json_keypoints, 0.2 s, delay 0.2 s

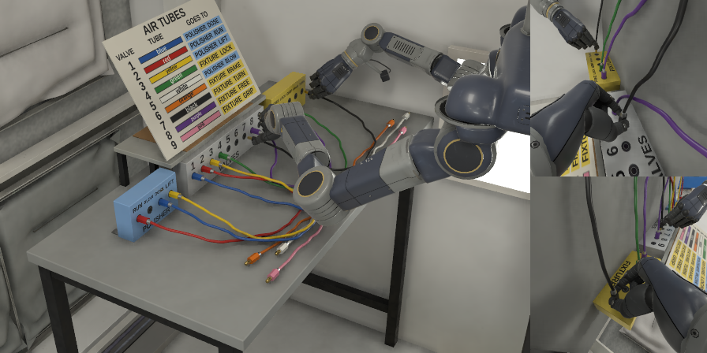R 680 -398 54, 76 -16 -63, 0 97 -24, 2, tips 16 35 124, 16 58 126, 6 45 62, -10 43 56, -22 42 50. L 681 -81 53, 76 -1 -65, 1 100 0, 2, tips 18 -35 124, 16 -58 126, 7 -45 62, -10 -43 56, -22 -42 51. Base. Camera -170 1330 933, 44 -74 -52, -87 -50 -1
{"right": {"points": [588.6, -379.2, 129.4, 680.0, -408.6, 56.6, 680.0, -387.3, 51.3], "thumb": [16.1, 34.6, 124.3], "index": [16.2, 57.9, 126.0], "middle": [6.3, 45.2, 62.1], "ring": [-10.3, 43.5, 55.8], "little": [-21.8, 41.6, 50.3]}, "left": {"points": [589.6, -79.7, 131.1, 681.0, -70.0, 53.2, 680.7, -91.8, 53.2], "thumb": [17.6, -34.9, 124.0], "index": [15.7, -58.2, 126.0], "middle": [6.7, -45.2, 62.1], "ring": [-10.1, -43.2, 55.6], "little": [-21.9, -42.1, 50.6]}, "base": [0.0, 0.0, 0.000]}

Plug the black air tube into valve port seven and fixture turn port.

{"right": {"points": [588.5, -377.7, 130.2, 679.9, -406.1, 57.1, 679.9, -386.7, 52.3], "thumb": [16.4, 48.2, 119.9], "index": [17.8, 42.6, 120.8], "middle": [6.2, 44.5, 62.9], "ring": [-10.5, 43.2, 55.2], "little": [-21.4, 41.6, 50.3]}, "left": {"points": [589.5, -78.1, 131.2, 680.9, -69.2, 53.3, 680.7, -89.3, 53.3], "thumb": [18.5, -49.1, 119.1], "index": [18.1, -43.5, 120.7], "middle": [6.6, -44.8, 62.4], "ring": [-10.2, -43.5, 55.4], "little": [-21.5, -41.9, 50.9]}, "base": [0.2, 0.0, 0.000]}
